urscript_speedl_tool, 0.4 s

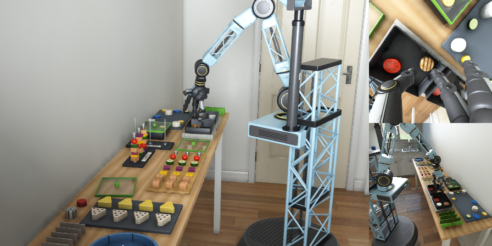R 70 699 2686, -10 98 19, -43 -21 88, 33, tips 0 -45 181, 30 88 181, 0 12 189, -30 78 185. Base. Camera 1688, 0 27 96, 100 0 0

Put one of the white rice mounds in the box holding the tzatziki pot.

speedl(in_tool([0.028, 0.044, 0.010, 0.02, 0.07, -0.27]), a=5)
rq_move(169)
set_thumb([0.000, -0.029, -0.008])
set_index([0.000, 0.059, -0.038])
set_middle([0.000, 0.000, 0.000])
set_ring([0.000, 0.015, -0.006])
set_base([0.000, 0.000, 0.000])
